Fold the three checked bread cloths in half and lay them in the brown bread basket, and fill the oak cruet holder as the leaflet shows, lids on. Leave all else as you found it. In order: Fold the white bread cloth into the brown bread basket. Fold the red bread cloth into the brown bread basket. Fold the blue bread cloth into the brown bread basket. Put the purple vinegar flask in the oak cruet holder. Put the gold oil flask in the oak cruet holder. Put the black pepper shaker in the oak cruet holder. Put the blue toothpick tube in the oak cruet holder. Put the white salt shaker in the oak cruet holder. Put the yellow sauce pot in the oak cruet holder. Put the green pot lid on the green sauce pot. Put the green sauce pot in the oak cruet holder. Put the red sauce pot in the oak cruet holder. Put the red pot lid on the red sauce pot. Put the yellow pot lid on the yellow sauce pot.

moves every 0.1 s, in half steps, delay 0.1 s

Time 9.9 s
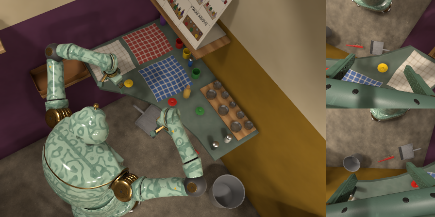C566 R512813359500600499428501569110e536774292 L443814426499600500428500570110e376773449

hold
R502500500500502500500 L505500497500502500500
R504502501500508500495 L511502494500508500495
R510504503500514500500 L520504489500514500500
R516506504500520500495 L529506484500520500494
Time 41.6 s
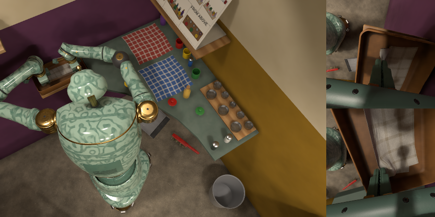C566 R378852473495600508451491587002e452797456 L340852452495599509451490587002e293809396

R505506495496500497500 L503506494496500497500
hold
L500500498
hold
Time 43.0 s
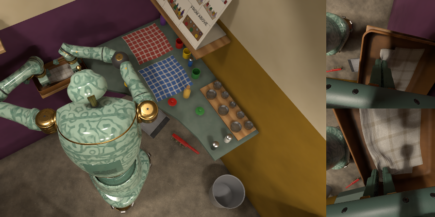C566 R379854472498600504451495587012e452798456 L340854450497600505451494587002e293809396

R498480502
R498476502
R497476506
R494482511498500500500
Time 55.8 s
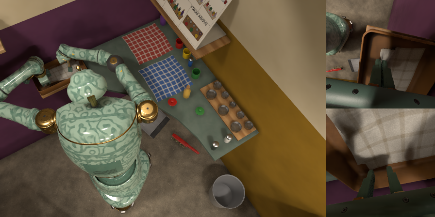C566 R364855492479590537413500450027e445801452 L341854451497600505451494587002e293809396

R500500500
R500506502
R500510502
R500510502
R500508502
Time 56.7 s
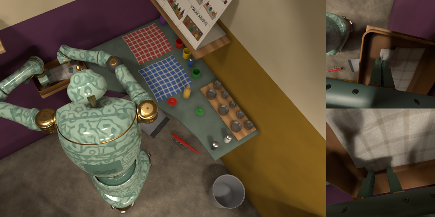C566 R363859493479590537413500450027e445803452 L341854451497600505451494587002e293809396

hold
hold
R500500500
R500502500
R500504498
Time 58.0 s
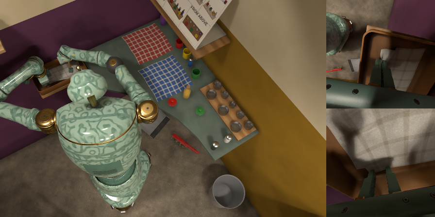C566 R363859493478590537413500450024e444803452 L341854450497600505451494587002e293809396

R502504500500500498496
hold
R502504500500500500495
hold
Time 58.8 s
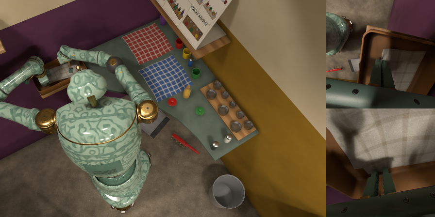C566 R363859493478590537413500450005e445803452 L341854450497600505451494587002e293809396

R502504500498500498495
hold
R502504500500500500500
hold
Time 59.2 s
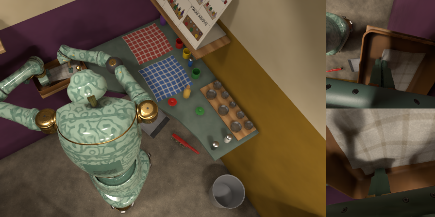C566 R363859493479591537413500451000e444803451 L341854450497600505451494587002e293809396

hold
hold
R500494500
R500490500500498498527
R498488502500492498500
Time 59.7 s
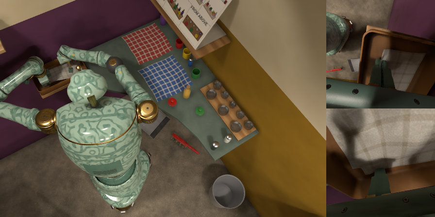C566 R363859493479591537413500451000e444803451 L341854450497600505451494587002e293809396

R497492504500484500527
R497498506500482500500
R497506506500486500500
R498506502
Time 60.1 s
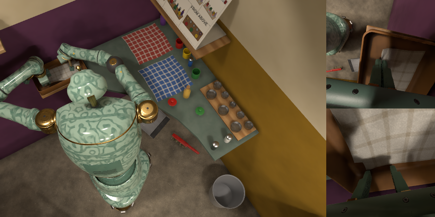C566 R363858494476591535418501443042e445803452 L341854451497600505451494587002e293809396

hold
hold
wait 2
R502500498
R503504496
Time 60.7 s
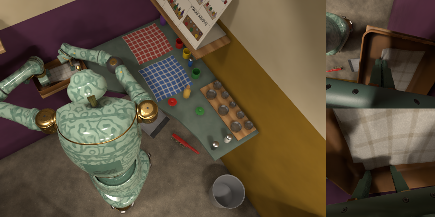C566 R362858495475591534420500440042e445804452 L340854450497600505451494587002e293809396

R503508496
R501508496
R500508498
R500508498
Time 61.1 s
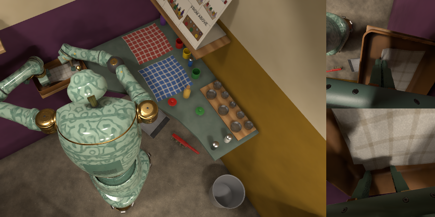C566 R363859494475590535419500441042e445804452 L341854450497600505451494587002e293809396

hold
R500506498
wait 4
R500506498498500498495
hold
hold
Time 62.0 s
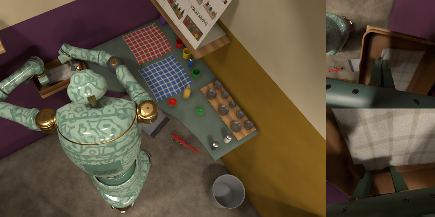C566 R363859494475591534419500441041e445804452 L341854450497600505451494587002e293809396

hold
R500506498500500498496
hold
hold
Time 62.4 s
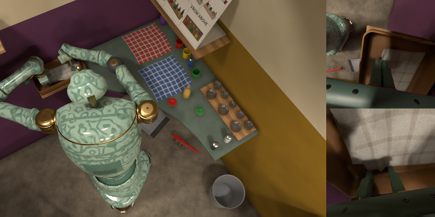C566 R362859494475591534419500441033e445804452 L341854450497600505451494587002e293809396

hold
R502506498500498498496
hold
hold
R500506500
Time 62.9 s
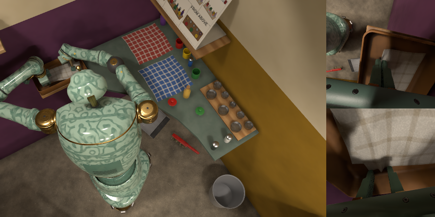C566 R363859494475591534420500440030e445804452 L341854450497600505451494587002e293809396

R500506500500500500496
hold
hold
hold
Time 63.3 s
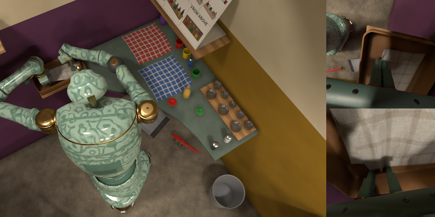C566 R362859494474591534420500440026e445804452 L341854450497600505451494587002e293809396

R502506500500500498495
hold
hold
hold
R502506500500502498496
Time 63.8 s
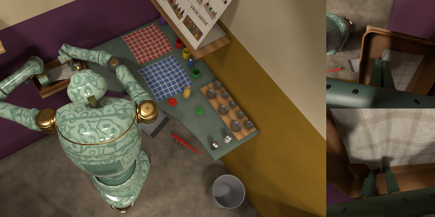C566 R362859494474591534420500440021e445804452 L341854450497600505451494587002e293809396

hold
hold
hold
R500506500500500498496
hold
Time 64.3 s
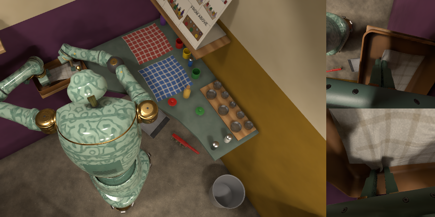C566 R363859494475591534419500441017e445804452 L341854450497600505451494587002e293809396

hold
hold
R502506500498500500496
hold
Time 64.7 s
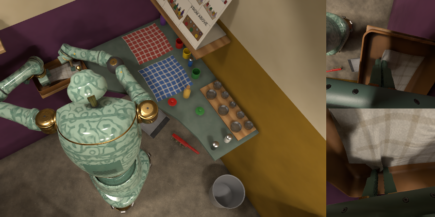C566 R362859494475591534420500441009e445804452 L341854450497600505451494587002e293809396

hold
hold
R502506500500500498497
hold
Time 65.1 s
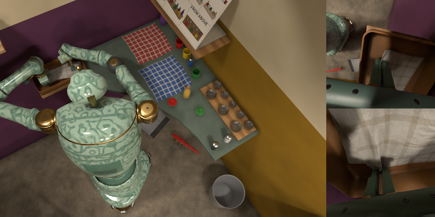C566 R363859494475591534420500441004e445804452 L341854450497600505451494587002e293809396

R500506500500500500504
hold
R500506500500500500495
hold
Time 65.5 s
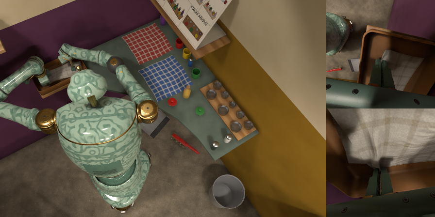C566 R363859494475591534420500441005e445804452 L341854450497600505451494587002e293809396

hold
hold
R500506498
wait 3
R503498496
R505496493
